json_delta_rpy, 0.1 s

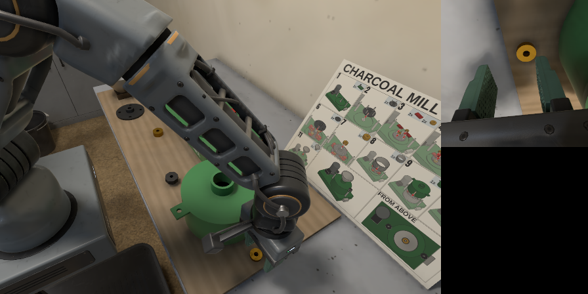R 424 -274 68, 0 0 -100, -3 100 0, 46. Base. Camera 243 -420 521, 37 64 -67, 87 -50 1

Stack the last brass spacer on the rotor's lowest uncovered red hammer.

{"arm": {"position": {"x": 0.6, "y": 0.4, "z": -0.6}}}
